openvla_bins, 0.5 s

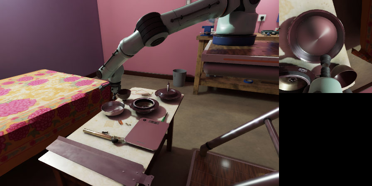R -158 35 1016, -11 84 54, -81 -39 43, 40. Camera 525, -3 -91 -40

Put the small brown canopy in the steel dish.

151 106 164 155 62 117 255
